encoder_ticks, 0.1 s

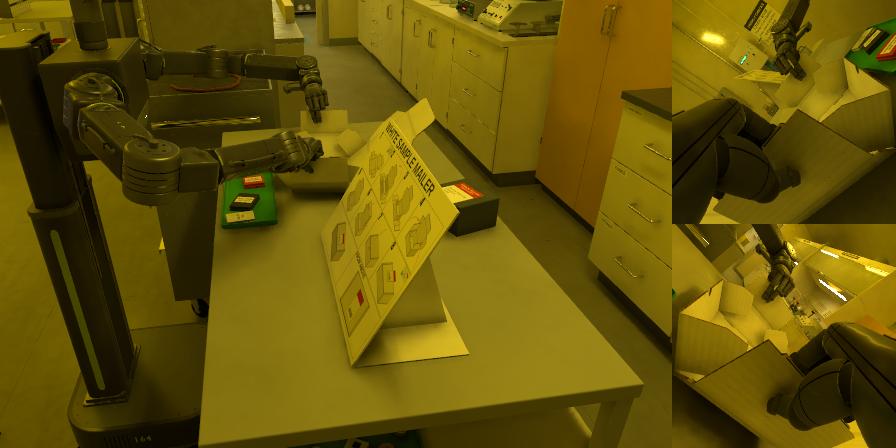R joints 75 65 -87 107 134 -26 -71, 519 -148 98, 32 40 -86, 22 85 48, 0, tips 10 32 104, 20 40 105, 5 42 105, -8 34 48, -18 34 44. L joints 71 49 -74 66 145 -70 -96, 579 197 99, 16 -49 -86, 9 87 -48, 0, tips 12 -35 104, 20 -43 105, 5 -45 106, -8 -35 48, -18 -35 43. Torso joints 695. Base. Camera 404 -1365 621, 12 86 -49, 99 -15 -2
2897,2790,1055,3263,3575,1750,1237,0,10,32,104,20,40,105,5,42,105,-8,34,48,-18,34,44,2861,2601,1203,2801,3692,1256,953,0,12,-35,104,20,-43,105,5,-45,106,-8,-35,48,-18,-35,43,695,0,0,2048

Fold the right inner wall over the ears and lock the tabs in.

2944,2759,1024,3268,3552,1769,1290,0,19,71,78,13,20,93,3,21,89,-9,35,47,-18,34,44,2874,2600,1194,2840,3698,1284,981,0,20,-73,77,14,-23,93,3,-23,90,-8,-35,48,-18,-35,43,694,0,0,2048
